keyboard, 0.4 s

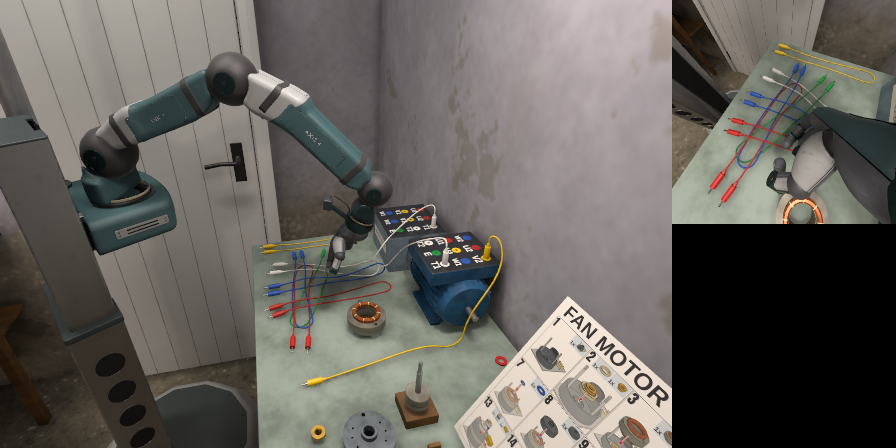R -35 556 747, -35 75 -56, -17 54 83, 9, tips 18 29 106, 18 64 108, 7 43 74. Base. Camera 657, -2 49 87, 100 3 0

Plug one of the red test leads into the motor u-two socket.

> a30 f19 w4 i7 q13 j7
